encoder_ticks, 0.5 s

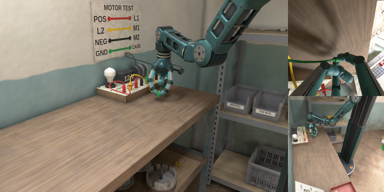R joints 44 27 79 -3 -101 -139, 400 -239 36, -3 57 -82, -7 82 57, 21, tips 0 30 106, 11 6 150, -12 7 150. Torso joints 735. Base. Camera 204 674 359, 26 -90 -34, -96 -28 1
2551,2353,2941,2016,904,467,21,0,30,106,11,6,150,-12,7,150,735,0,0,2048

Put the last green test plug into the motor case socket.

2512,2257,3212,1878,921,491,6,0,30,106,-7,-4,138,6,-3,138,735,0,0,2048
